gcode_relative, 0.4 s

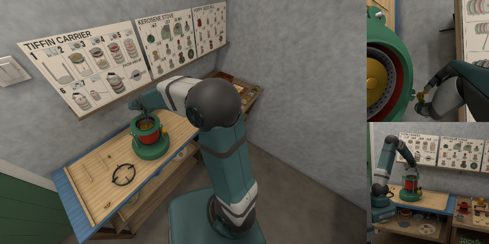R 598 311 258, 56 -20 -80, 35 94 1, 16, tips 15 26 124, 16 69 125, 6 45 63. Base. Camera 17 161 773, 65 -10 -75, -15 -99 0

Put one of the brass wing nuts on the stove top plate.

G91 G1 X0.0 Y-0.3 Z-4.6 A0.0 B0.0 C0.0 S0.9
